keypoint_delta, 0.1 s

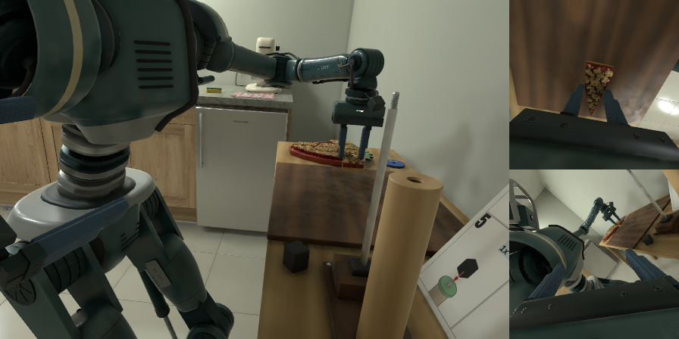R -153 93 257, 43 0 90, 72 60 -34, 110. L 247 222 761, 0 100 0, -99 0 12, 37. Base. Camera 314, 2 34 94, 100 -5 0

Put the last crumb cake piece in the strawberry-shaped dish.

R500500500 L500499531502500492493500510 B500500500
